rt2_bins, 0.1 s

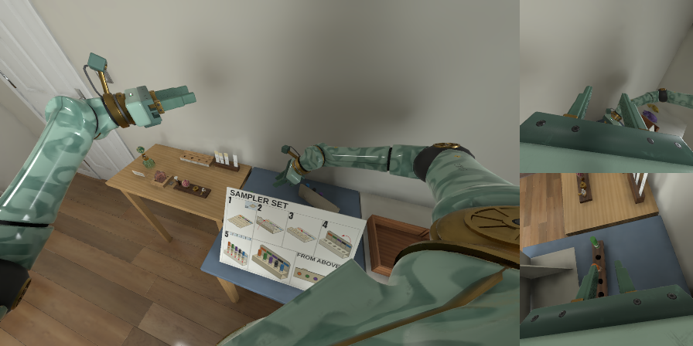R 506 -332 161, 43 42 -80, 69 -72 0, 30. L 566 -84 537, 7 -100 3, -100 -7 5, 50. Base. Head -28 45. Camera 108 -39 698, 62 -33 -71, -47 -88 0

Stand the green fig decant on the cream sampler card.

0 138 145 126 128 128 137 185 128 128 128 128 128 128 138 128 128 128 128 128
